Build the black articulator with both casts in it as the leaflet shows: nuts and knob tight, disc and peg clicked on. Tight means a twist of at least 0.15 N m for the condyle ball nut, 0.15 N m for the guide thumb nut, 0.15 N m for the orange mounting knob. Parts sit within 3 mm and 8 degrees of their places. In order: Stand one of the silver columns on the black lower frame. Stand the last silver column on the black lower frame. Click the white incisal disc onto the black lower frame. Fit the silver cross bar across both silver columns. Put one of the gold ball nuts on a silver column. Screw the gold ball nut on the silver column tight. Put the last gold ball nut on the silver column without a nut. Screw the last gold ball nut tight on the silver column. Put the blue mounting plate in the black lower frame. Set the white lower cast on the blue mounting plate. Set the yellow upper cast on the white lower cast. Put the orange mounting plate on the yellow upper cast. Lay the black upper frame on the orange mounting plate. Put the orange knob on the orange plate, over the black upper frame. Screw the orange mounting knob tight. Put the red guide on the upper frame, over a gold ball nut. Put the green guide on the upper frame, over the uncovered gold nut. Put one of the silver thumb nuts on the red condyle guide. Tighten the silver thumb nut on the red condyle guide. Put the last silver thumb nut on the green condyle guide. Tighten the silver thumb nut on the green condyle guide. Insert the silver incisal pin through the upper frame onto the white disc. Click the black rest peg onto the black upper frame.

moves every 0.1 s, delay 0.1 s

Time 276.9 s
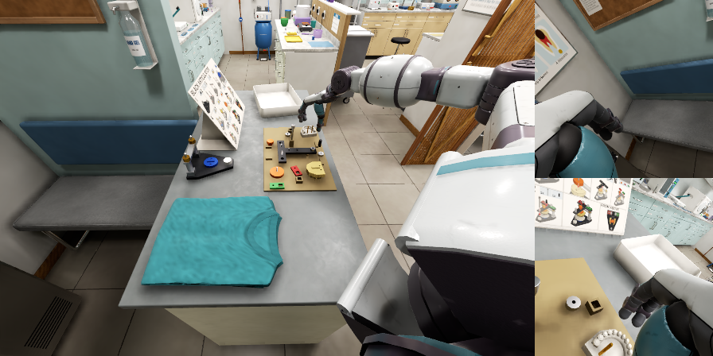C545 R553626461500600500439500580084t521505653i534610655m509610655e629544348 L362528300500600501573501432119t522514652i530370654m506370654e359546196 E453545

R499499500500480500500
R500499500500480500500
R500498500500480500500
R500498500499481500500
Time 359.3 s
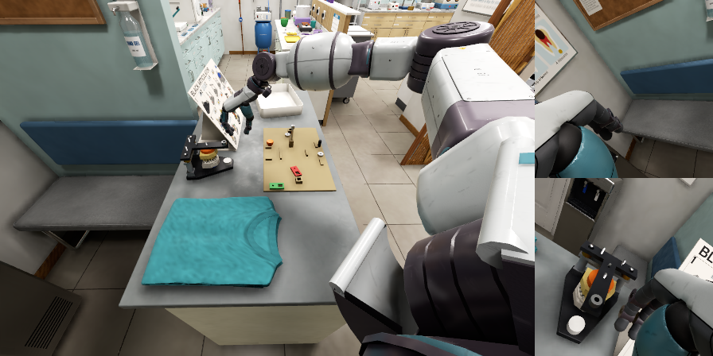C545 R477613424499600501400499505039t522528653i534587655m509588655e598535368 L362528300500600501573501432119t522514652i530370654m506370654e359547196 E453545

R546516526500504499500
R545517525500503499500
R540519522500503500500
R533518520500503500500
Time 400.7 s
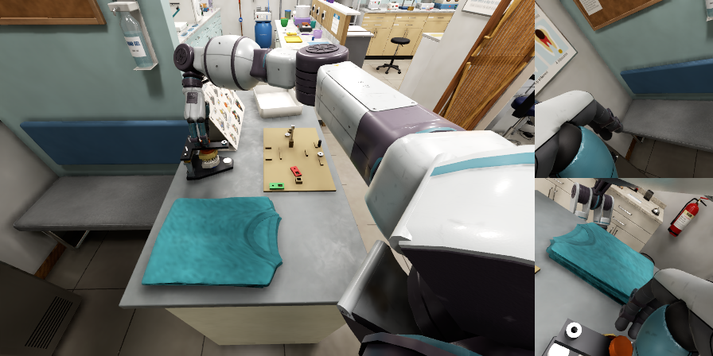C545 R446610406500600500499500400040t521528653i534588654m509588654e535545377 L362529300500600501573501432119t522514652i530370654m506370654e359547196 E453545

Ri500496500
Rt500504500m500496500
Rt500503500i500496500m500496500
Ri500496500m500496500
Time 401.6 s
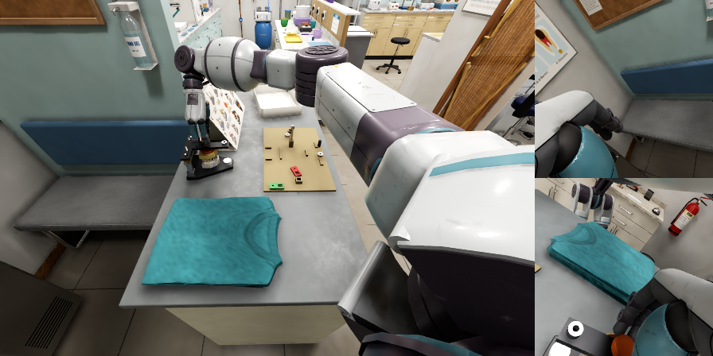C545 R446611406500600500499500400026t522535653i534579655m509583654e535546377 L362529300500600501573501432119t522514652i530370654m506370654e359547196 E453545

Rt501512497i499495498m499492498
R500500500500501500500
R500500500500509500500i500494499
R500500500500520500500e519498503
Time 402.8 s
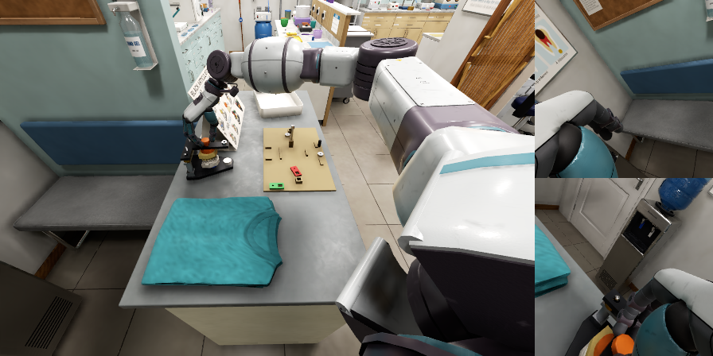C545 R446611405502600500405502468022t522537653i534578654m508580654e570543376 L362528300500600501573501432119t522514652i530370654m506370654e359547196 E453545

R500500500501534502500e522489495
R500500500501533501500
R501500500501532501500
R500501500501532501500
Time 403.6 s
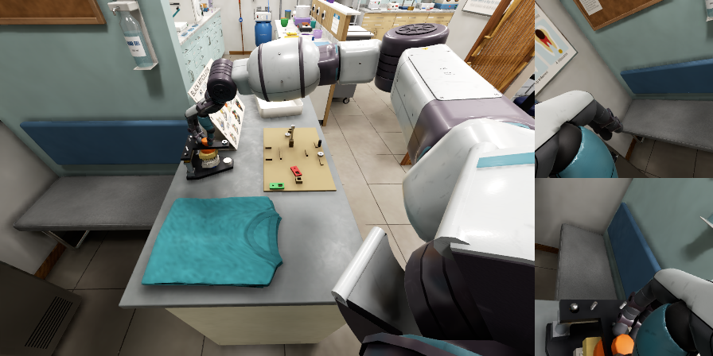C545 R446611405501600499419501558022t522537653i534578654m508580654e581536374 L362528300500600501573501432119t522514652i530370654m506370654e359547197 E453545

R499501500501540500500e477497505
R499501500501546500500
R499501500501551500500e455494507
R499501500501554499500
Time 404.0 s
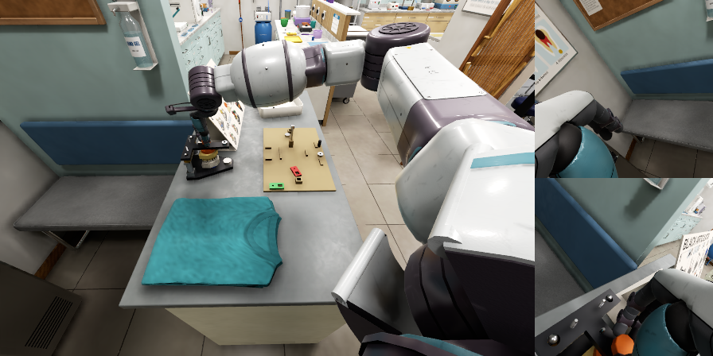C545 R446612405500600499465501594022t522537653i534578654m508580654e573536376 L362529300500600501573501432119t522514652i530370654m506370654e359547196 E453545

R498501500501552498500
R499501499500543498500e451500503
R499501499500531498500
R500501500500516498500
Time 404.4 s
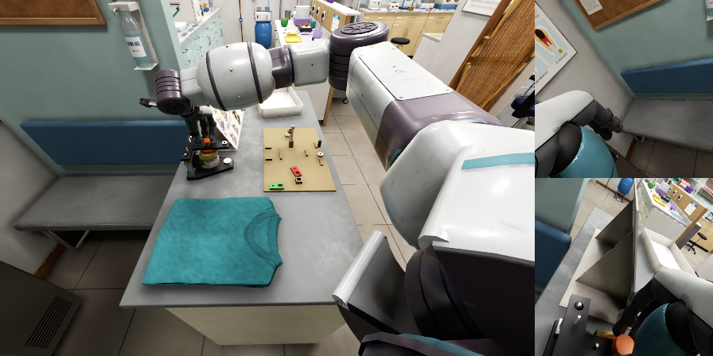C545 R446612405499600500530500595022t522537653i534578654m508580654e554536378 L362529300500600501573500432119t522514652i530370654m506370654e359547196 E453545

hold
Rt500515496m500492497
Rt500510497i498495498m501494498
R501501499500500500500t500511497
R501500499t500505499i500497499m500497499
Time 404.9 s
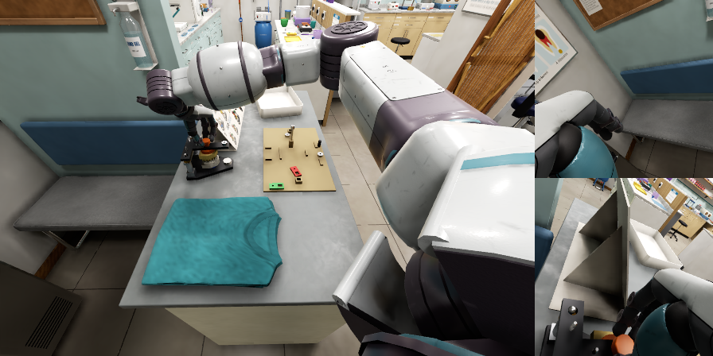C545 R445612405501600500538500592022t522537653i534578654m509580654e548536378 L362529300500600501573501432119t522514652i530370654m506370654e359547196 E453545

Rt500501500i501500500m499500500
R500499500t500499500m499500500
R501498500i500501500m499501500
R501497499t500499500
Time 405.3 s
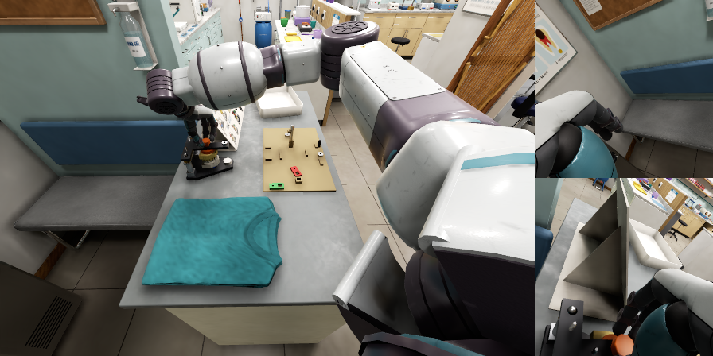C545 R446612405501600500538500592025t522535653i535579654m508581655e548536378 L362529300500600501573501432119t522514652i530370654m506370654e359547196 E453545

R501496499t500499500i500502500m500502500
R501497500500494501500t500495500i499507500m500506500
R501499500500487500500t500494500i499508500m501506500
R501500500500477500500i499506500
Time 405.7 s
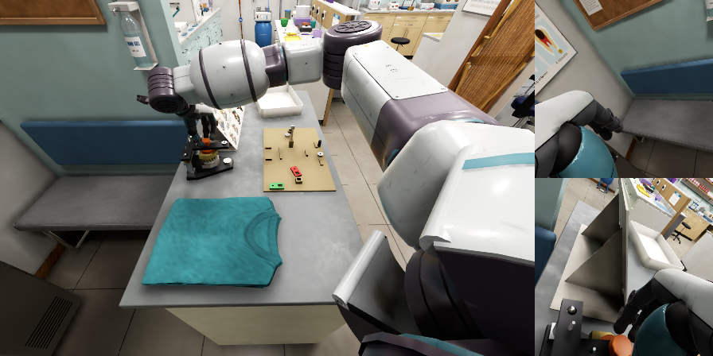C545 R446610405500600500533500594033t522532653i534585654m508585655e550536378 L362529300500600501573501432119t522514652i530370654m506370654e359547196 E453545

R501500500500467500500i500502500e534497498
R501500501500457501500
R502499500499449501500i500499500
R503500500499448501500e549504493
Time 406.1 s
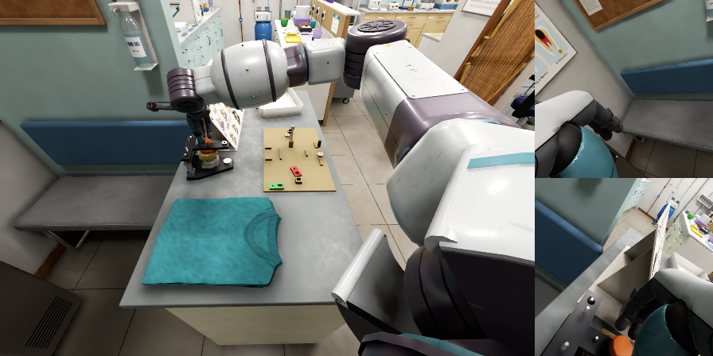C545 R446611405501600500485500599039t522529653i534588654m509588655e562535377 L362529301500600501573501432119t522514652i530370654m506370654e359547196 E453545

R502499501500452501500e542496492
R500500501499456502500
R499497501499461502500
R501502501499465501500e514503497
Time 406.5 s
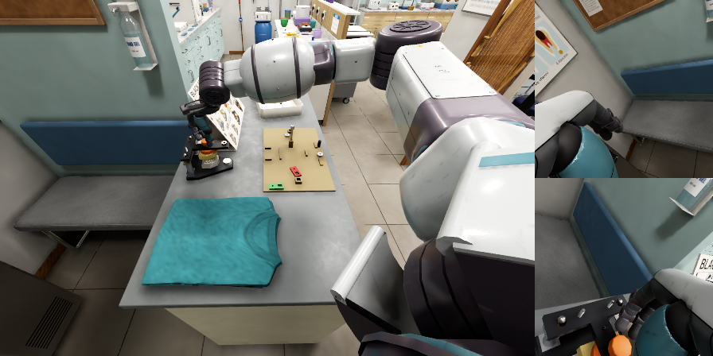C546 R446610405501600500427501568039t522529653i534588654m509588655e577535374 L362529301500600501573501432119t522514652i530370654m506370654e359547196 E453545

R501500501499467501500
R501500502499468501500
R500498502499468501500
R500500502499468501500
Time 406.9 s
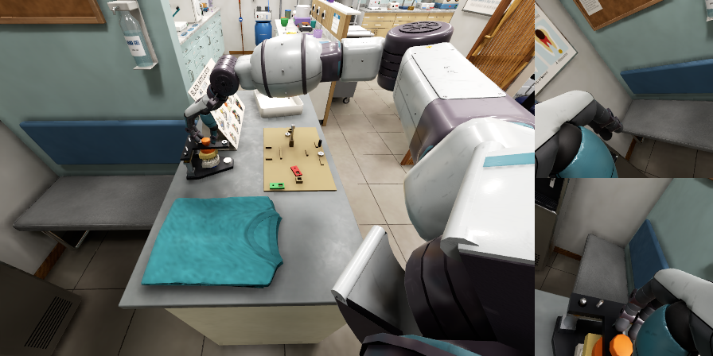C546 R447609405501600501404501529039t522529653i534588654m509588655e582535373 L362528300500600501573501432119t522514652i530370654m506370654e359547196 E453545

R500499501499468501500e491516503
R500500501499467500500e486525504
R500500501499463499500e477533505
R499501501499459499500e469537505
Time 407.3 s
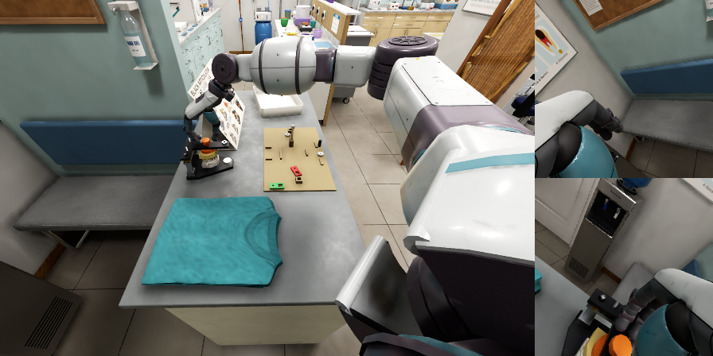C545 R447609405500600501401500483039t522529653i534588654m509588655e579541374 L362528300500600501573501432119t522514652i530370654m506370654e359547196 E453545

R499501501498453499500e455539505
R499502501498447499500
R498501500498450499500
R498500499499459498500
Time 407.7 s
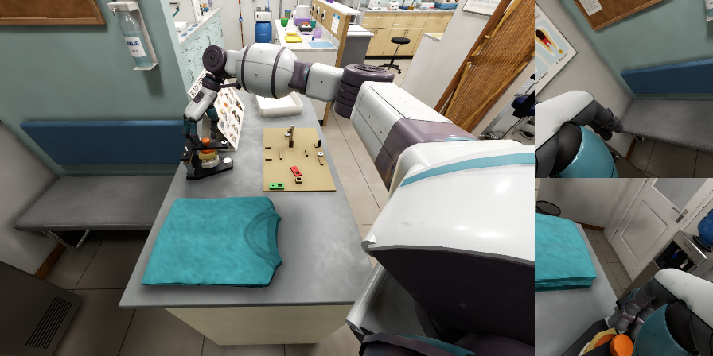C546 R447610406499600500433499425039t522529653i534588654m509588655e563556376 L362528300500600501573501432119t522514652i530370654m506370654e359547196 E453545

R499500499500474498500
R500499499500488498500
hold
hold
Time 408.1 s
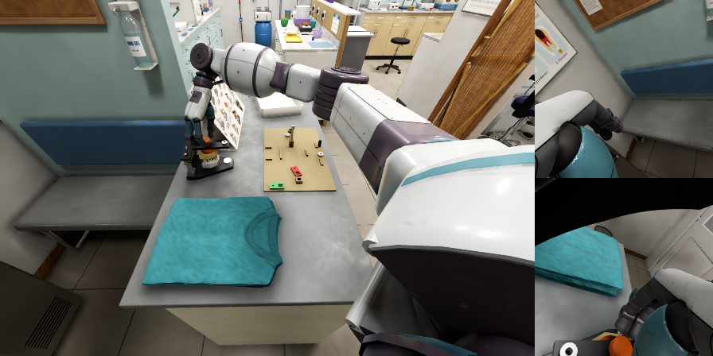C545 R446610406500600500460500409039t522529653i534588654m509588655e549557377 L362529300500600501573501432119t522514652i530370654m506370654e359547196 E453545

hold
R499502501499500500500
R499503501498500501500
R500505501497500502500
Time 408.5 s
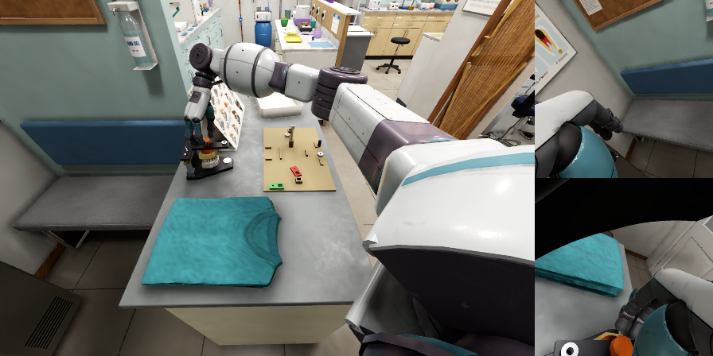C545 R446610406500600499460499409039t522529653i534588654m509588655e548557377 L362529300500600501573501432119t522514652i530370654m506370654e359547196 E453545

R501504501497500502500
hold
R500501500499500500500
hold
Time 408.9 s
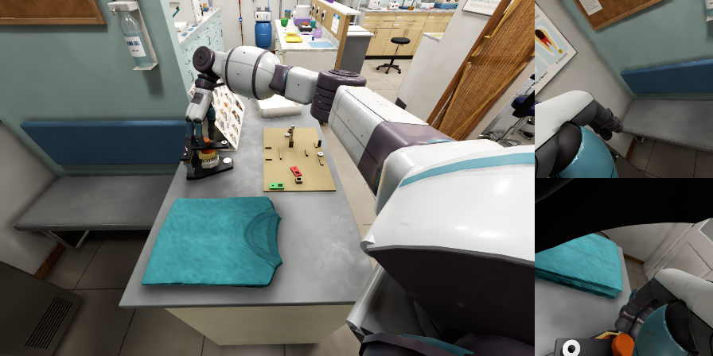C546 R446611406498600496460495409039t522529653i534588654m509588655e548558377 L362529300500600501573501432119t522514652i530370654m506370654e359547196 E453545

R500500500t500503500i500497500m500496500
Rt500504500i500496500m500495500
Ri500496500m500495500
Rt499503500i500496500m500494500
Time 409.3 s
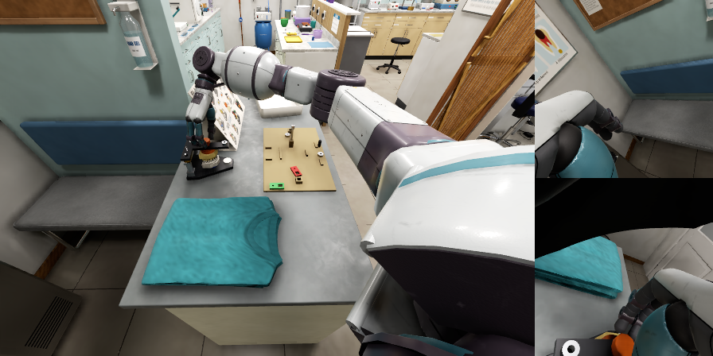C545 R446611406498600495460495409032t522532653i533584654m509584655e548558377 L362529300500600501573501432119t522514652i530370654m506370654e359547196 E453545

Rt499503500i500496500m500494500
Rt500503500i500496500m500500499
Rt500503500i500495500m500501499
Rt500499500i500495500
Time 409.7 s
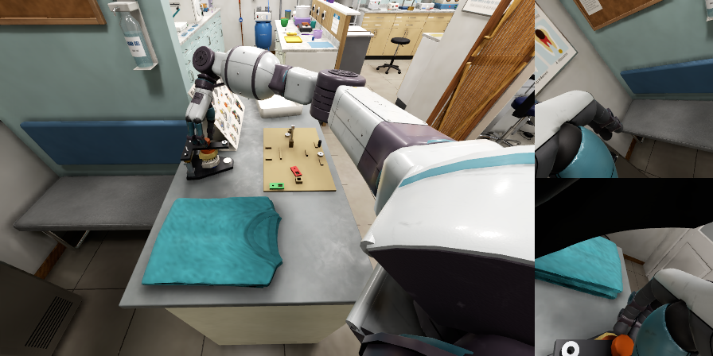C545 R446611406498600495460495409026t521535653i534580655m509582655e548558377 L362529300500600501573501432119t522514652i530370654m506370654e359547196 E453545

Rt501507498i499496499m500493498
Rt502517495i499493497m499489497
Rt503526491i498489495m499486495
Rt502519495i499492497m499490497
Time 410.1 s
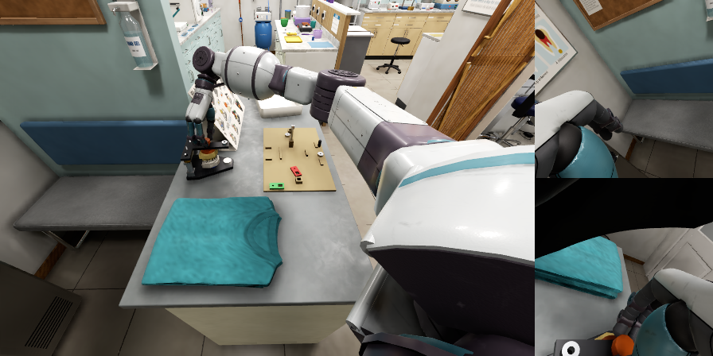C545 R446611406498600495460495409022t522537652i534578654m509580654e548558377 L362529300500600501573501432119t522514652i530370654m506370654e359547196 E453545

R500500500500505500500
R500500500500515500500
R501500500500528500500t501517495e537499499
R502500500500541501500t501519494i498491497m500489496
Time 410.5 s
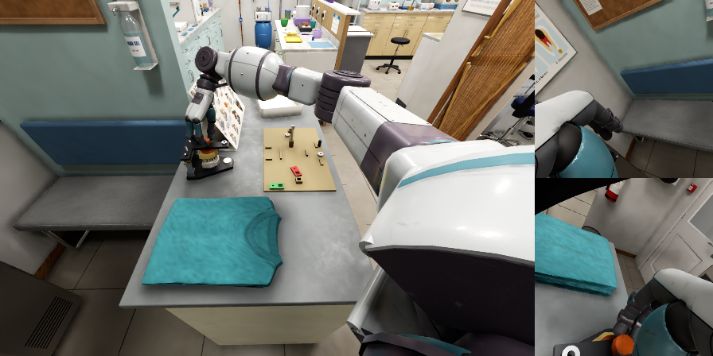C545 R446611406498600496448495415021t522537652i534578654m508580654e551559377 L362529300500600501573500432119t522514652i530370654m506370654e359547196 E453545

R502500499500548501500t502522493i498489497m500488495
R502500499500549502500t502524492i498488497m500487495e558492493
R501501499501546502500t502526491i498487496m499486494
R501500499501541502500m499486495
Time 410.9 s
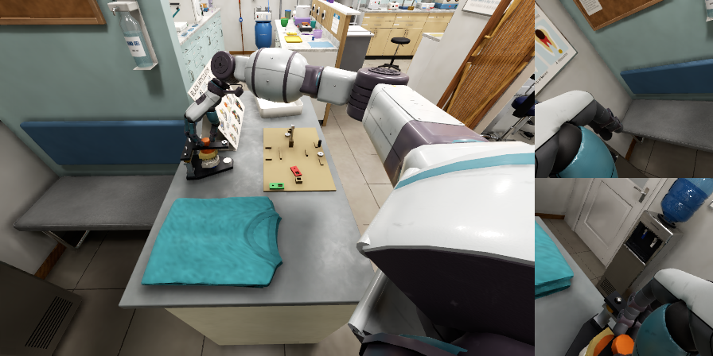C545 R446611405497600498407496463021t522537652i533578654m509580654e571557375 L362528300500600501573501432119t522514652i530370654m506370654e359547196 E453545

R500500499500536502500
R500501500500534502500
R500501500501534501500
R500501499501534501500
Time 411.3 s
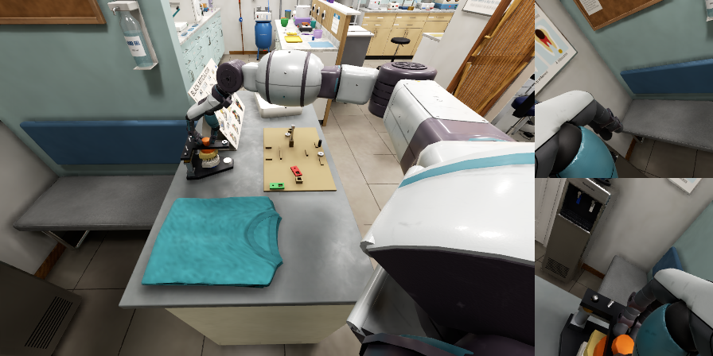C545 R447611405496600500401496513021t522538652i533578654m508580654e583553373 L362528300500600501573501432119t522514652i530370654m506370654e359547196 E453545

R500501499501533501500e505511497
R500501500501534501500
R500501500501534500500
R500500500501532500500
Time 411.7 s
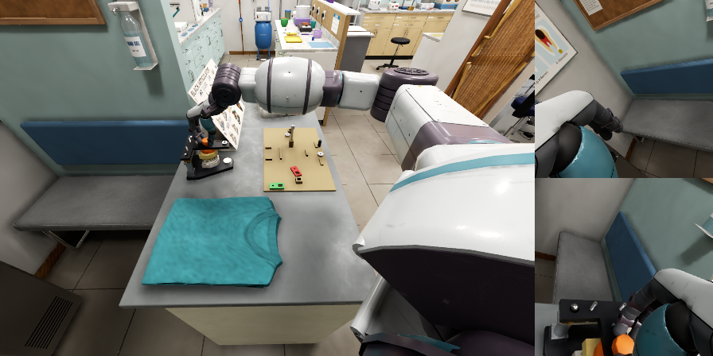C545 R446612405495600502418495557021t522538652i533578654m509580654e586556372 L362529300500600501573501432119t522514652i530370654m506370654e359547196 E453545

R499501500501530500500
R499501500501530500500
R499501500501530499500
R499501500500529499500
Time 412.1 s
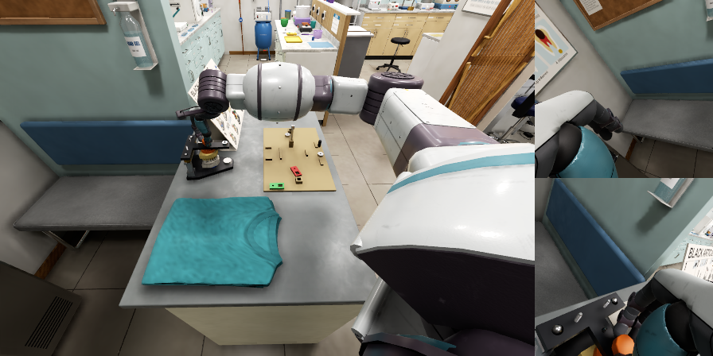C545 R446612405497600504449495586021t521538652i533578654m509580655e580558373 L362529300500600501573501432119t522514652i530370654m506370654e359547196 E453545

R499501500500528499500
R500501500501527499500e471504505
R500501500501524499500
R500501500500519499500e478497504
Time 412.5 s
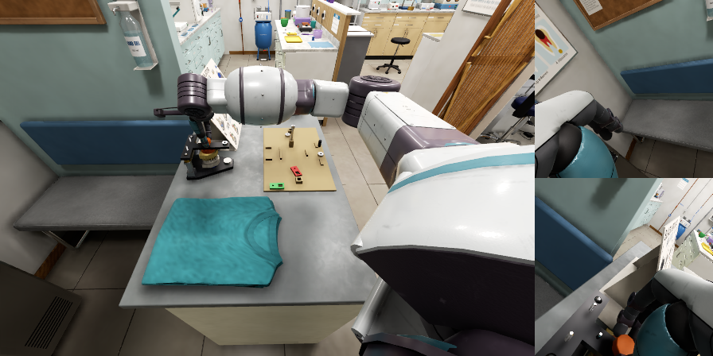C545 R446611405499600505485495599021t520538652i533577654m509580655e569561375 L362528300500600501573501432119t522514652i530370654m506370654e359547196 E453545

R500501501500514499500t505525492m499484493
hold
hold
hold
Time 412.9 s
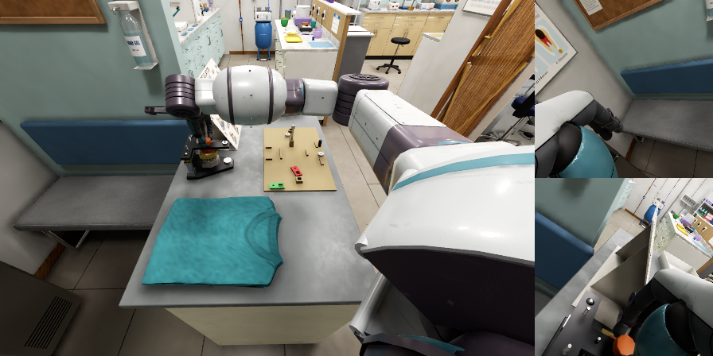C545 R446611405500600505501495600020t518538652i533577654m508580655e562560376 L362528300500600501573501432119t522514652i530370654m506370654e359547197 E453545

R502501500500504500500
R502501500500508500500
R501501500500510500500
R501501501500510500500t507525491i498489496
hold
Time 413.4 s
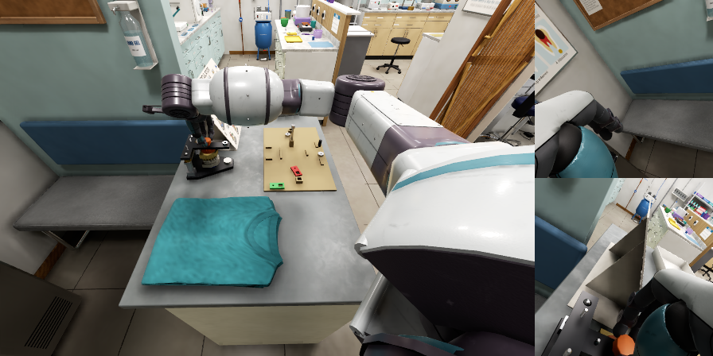C545 R446611404501600505509495599020t518538652i534577654m508580655e560561376 L362528300500600501573501432119t522514652i530370654m506370654e359547196 E453545

hold
R502501500500501499500t508526492
hold
hold
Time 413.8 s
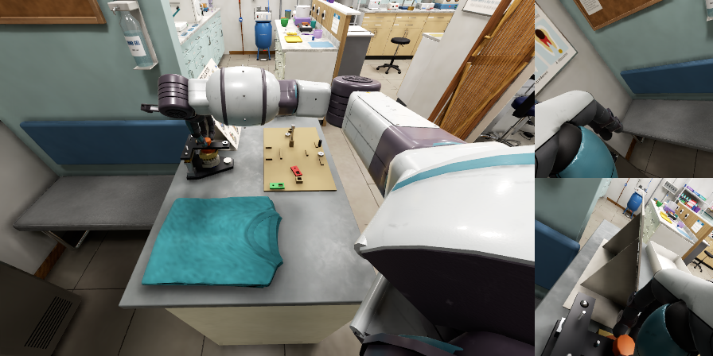C545 R446611405501600505514495599020t518538652i534576654m508580654e558562376 L362528300500600501573501432119t522514652i530370654m506370654e359547196 E453545

R500500500500500500500
Rt509526492
hold
hold
hold
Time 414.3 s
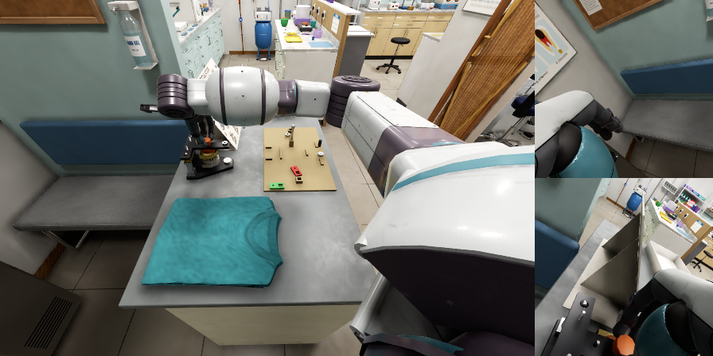C545 R446611404501600505514495599020t519537652i534576654m508580654e558562376 L362528300500600501573501432119t522514652i530370654m506370654e359547196 E453545

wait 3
Rt509525492m500485494
Rt505512497i499495498m500493497
Rt499500500i500501500m499500500
R502501500t500499500m499500500
Rm500501500
R501501500t501500500i500501500
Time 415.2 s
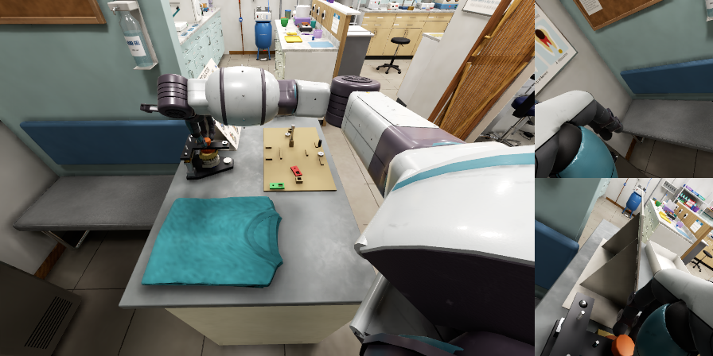C545 R446611405501600505515494599024t519535653i534578654m508581655e558562376 L362528300500600501573501432119t522514652i530370654m506370654e359547196 E453545

Rt500499500m500502500
Rt500495500i499505500m500505500
Rt501493500i499508500m500505500
Ri499508500m501504500
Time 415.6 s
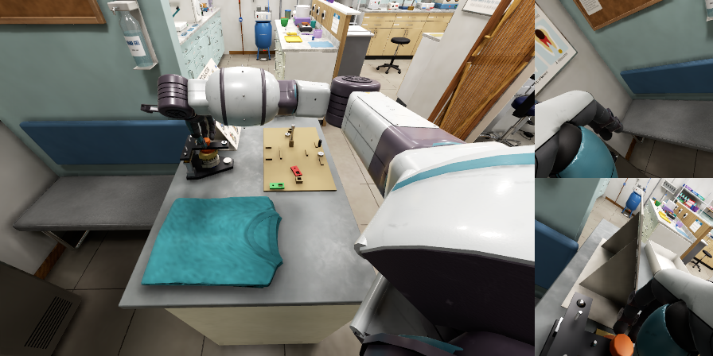C545 R446611405501600505515494599031t519532653i534582654m508585655e558562376 L362528300500600501573501432119t522514652i530370654m506370654e359547196 E453545

Rt502498501i500504501
Ri500500501
Rt501501500i500499500
hold
hold
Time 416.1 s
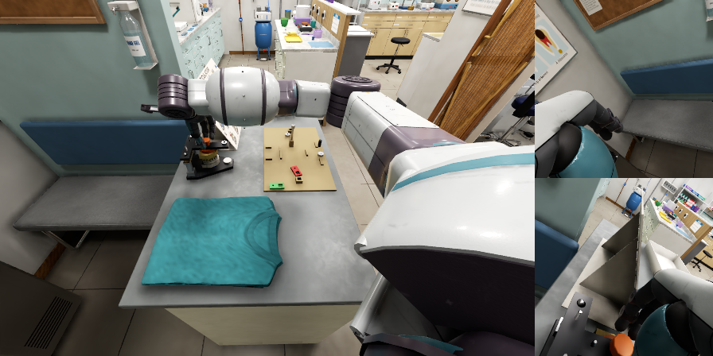C545 R446611405501600505515495599038t521529653i533587654m509587655e558562376 L362528300500600501573501432119t522514652i530370654m506370654e359547196 E453545

R500499500
hold
R500493500
R500483500
R500481500
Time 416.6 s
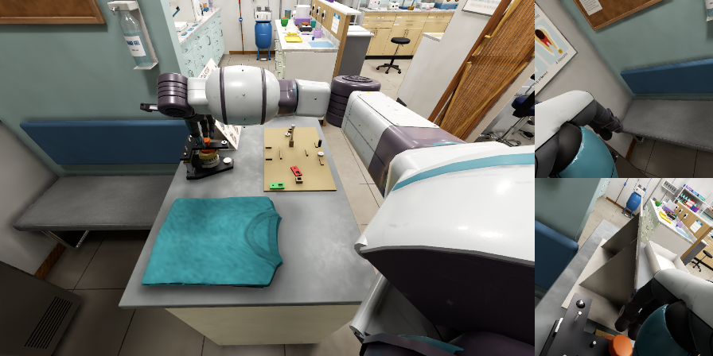C545 R446610405501600505515495599038t521529653i533587654m509587655e558561376 L362528300500600501573500432119t522514652i530370654m506370654e359547196 E453545

hold
hold
hold
hold
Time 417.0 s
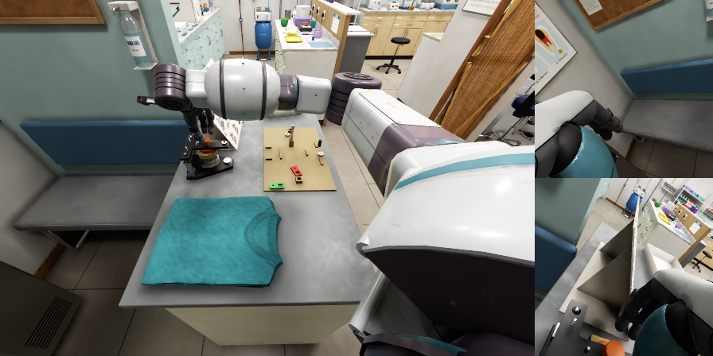C545 R446606405501600505515495599038t521529653i533587654m509587655e558560376 L362528300500600501573501432119t522514652i530370654m506370654e359547196 E453545

Ri500501500
R500499500t500494501i499508502m499494496
Rt500481503i496519503m498479482
Rt500469501i492532500m499469460
Rt501469499i493532497m501477451
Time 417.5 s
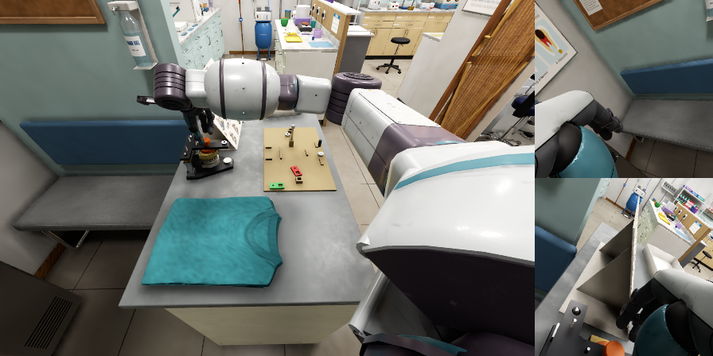C545 R446605405501600505515495599045t521521655i532597657m508578648e558560376 L362528300500600501573501432119t522514652i530370654m506370654e359547196 E453545

Rt501476496i493521496m501490461
Ri495509497m501497483
Rm500499493
Rm500500497
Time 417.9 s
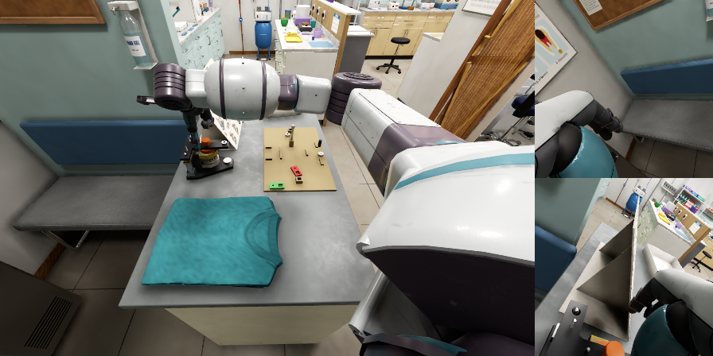C545 R446606405501600505515495599082t522488652i523629653m508554596e558560376 L362528300500600501573501432119t522514652i530370654m506370654e359547196 E453545

hold
R503499500500499500500t500508502i500498501
R512495498500494500500t500511501i500494501
R522493497500489500500t500513501i500491501
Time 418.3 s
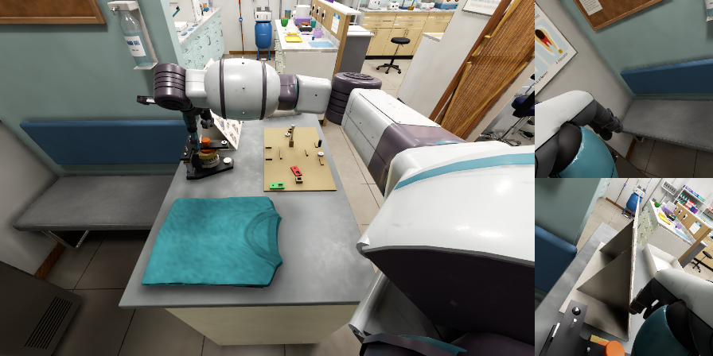C545 R447605405501600505514495599082t522488652i521627654m508554593e558560376 L362528300500600501573501432119t522514652i530370654m506370654e359547196 E453545

R529495497499484500500t500511500i500490500
R531501497499481500500t500511500i500491500
R531505497499480500500t500511500i500491500e554489490
R530507496499480501500t500510497i500490500
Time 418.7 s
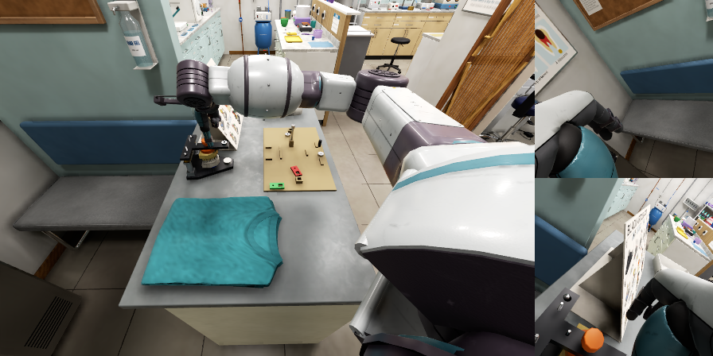C545 R456604403501600505494495600060t522504653i522614655m508554593e574558374 L362528300500600501573501432119t522514652i530370654m506370654e359547196 E453545

R529507496499480501500t501510491i500489495
R530507496499480500500t502511483i501489489
R530508497499479500500t502509483i502491484
R530508497498479500500t501507489i503492486
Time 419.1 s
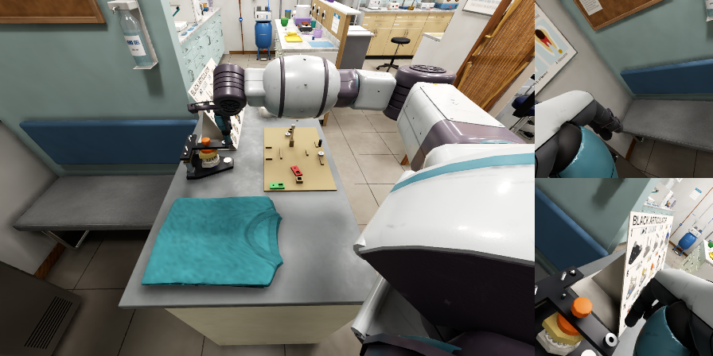C545 R468606402499600505467495594037t523519644i522599649m508554593e595553369 L362528300500600501573501432119t522514652i530370654m506370654e359546196 E453545

R530508497498480500500t500507496i502492492
R530508497499480501500t500504499i500499501m500500499
R529509497499480501500t500499501i500499500
R529508497499479500500t500498500i501496499
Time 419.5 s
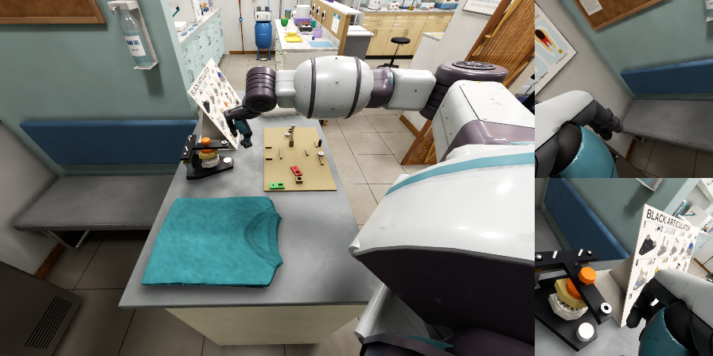C545 R480610400499600504441496581023t524528633i525590636m508554593e612549360 L362528300500600501573501432119t522514652i530370654m506370654e359546196 E453545

R529508496498479500500t500502500i501498498
R530508497498480500500i500498499
R530509497499480500500t500503499i500496499
R530509497499480500500t500499500i500499500
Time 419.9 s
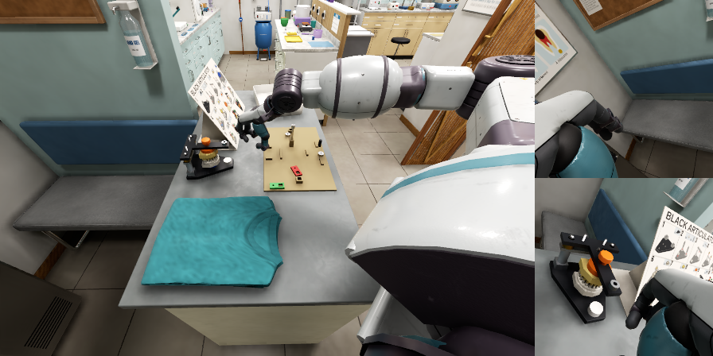C545 R492613398498600502421497561022t524529634i525588635m508554592e624544352 L362528300500600501573501432119t522514652i530370654m506370654e359546196 E453545

R529509497499480500500t500499500
R529509497499480500500t500501500i500501500
R529509497499479499500
R530508497498479499500
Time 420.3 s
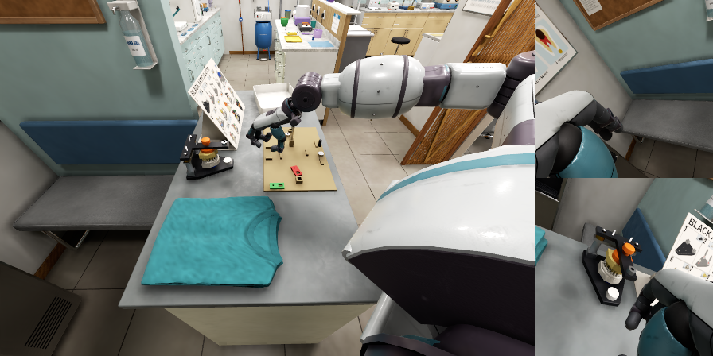C545 R504616397498600502407498537021t524529633i525586635m508554592e633540345 L362528300500600501573501432119t522514652i530370654m506370654e359546196 E453545

R529509497498480499500
R529510497499480499500
R528512497499479499500
R528513497499479499500
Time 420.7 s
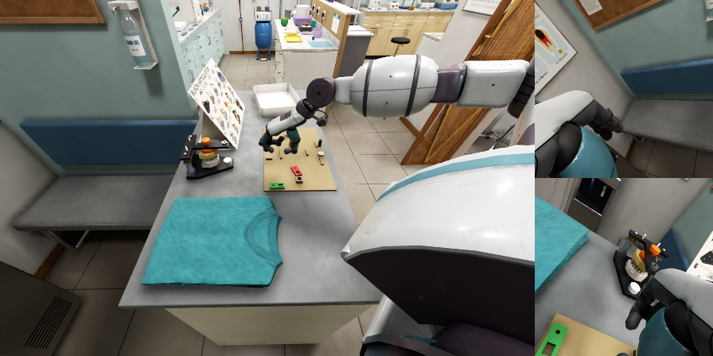C545 R515620396499600501400499509019t524530633i525586635m508554592e637537341 L362528300500600501573501432119t522514652i530370654m506370654e359546196 E453545

R527514497499480499500
R525517497499480499500
R522521497499482499500
R518524498499485499500
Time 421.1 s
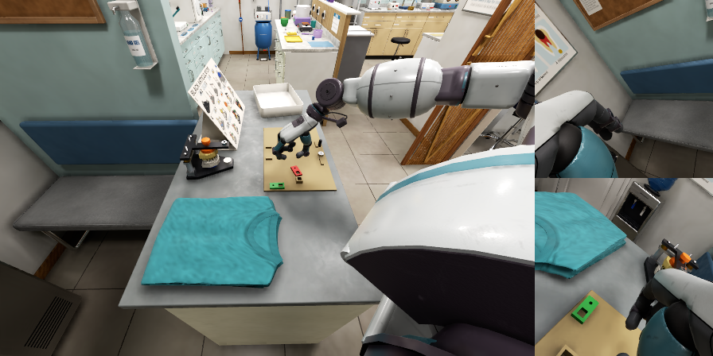C545 R526625394499600501402499480019t524530633i525586635m508554592e638537339 L362528300500600501573501432119t522514652i530370654m506370654e359546196 E453545

R512525499499491499500
R505520500
R502512500
hold
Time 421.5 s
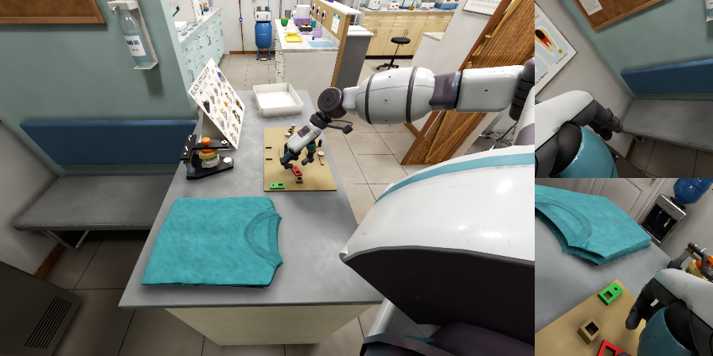C546 R532635394499600500406499467019t524530633i525586635m508554592e636538341 L362528300500600501573501432119t522514652i530370654m506370654e359546196 E453545

hold
hold
R500510499
R501519499
